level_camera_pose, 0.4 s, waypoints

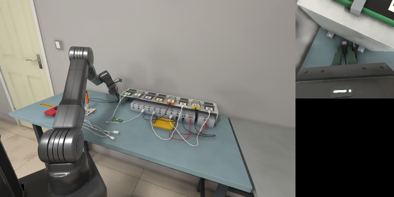R -205 488 1083, 47 88 9, 19 0 -98, 15. Base. Camera 505, 2 40 92, 100 -5 0
R449622521547588509519500402015 B500500500

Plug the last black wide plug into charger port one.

R447607520547587511523500403000
